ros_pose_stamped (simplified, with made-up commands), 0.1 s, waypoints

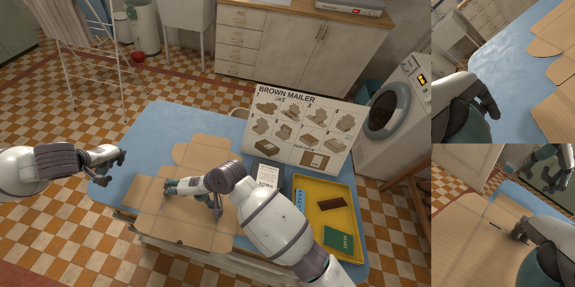R 572 -129 5, 0 0 -100, 4 100 0, 119, tips 21 -40 133, 30 156 135, 6 157 136. L 575 168 70, -6 8 -100, -100 -1 6, 28, tips 24 -25 133, 25 -92 135, 8 -54 93. Base. Camera 309 -257 730, 60 12 -79, 26 -97 5
right_pose: {position: {x: 0.5719, y: -0.1290, z: 0.0055}, orientation: {x: -0.019, y: -1.000, z: 0.002, w: 0.001}}
right_gripper: {position: 0.1190}
right_thumb: {thumb_x: 0.0213, thumb_y: -0.0400, thumb_z: 0.1335}
right_index: {index_x: 0.0298, index_y: 0.1558, index_z: 0.1345}
right_middle: {middle_x: 0.0056, middle_y: 0.1569, middle_z: 0.1357}
left_pose: {position: {x: 0.5751, y: 0.1676, z: 0.0701}, orientation: {x: -0.709, y: 0.704, z: 0.048, w: 0.009}}
left_gripper: {position: 0.0275}
left_thumb: {thumb_x: 0.0240, thumb_y: -0.0250, thumb_z: 0.1334}
left_index: {index_x: 0.0246, index_y: -0.0915, index_z: 0.1350}
left_middle: {middle_x: 0.0085, middle_y: -0.0543, middle_z: 0.0926}
base: {forward: 0.0000, left: 0.0000, turn_left: 0.000}

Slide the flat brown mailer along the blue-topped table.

right_pose: {position: {x: 0.5720, y: -0.1288, z: 0.0002}, orientation: {x: -0.022, y: -1.000, z: 0.000, w: -0.004}}
right_thumb: {thumb_x: 0.0215, thumb_y: -0.0402, thumb_z: 0.1333}
right_index: {index_x: 0.0298, index_y: 0.1567, index_z: 0.1337}
right_middle: {middle_x: 0.0056, middle_y: 0.1568, middle_z: 0.1358}
left_pose: {position: {x: 0.5752, y: 0.1675, z: 0.0703}, orientation: {x: -0.709, y: 0.704, z: 0.044, w: 0.012}}
left_gripper: {position: 0.0281}
left_thumb: {thumb_x: 0.0240, thumb_y: -0.0247, thumb_z: 0.1331}
left_index: {index_x: 0.0246, index_y: -0.0905, index_z: 0.1346}
left_middle: {middle_x: 0.0085, middle_y: -0.0543, middle_z: 0.0925}
base: {forward: -0.0001, left: 0.0004, turn_left: 0.000}
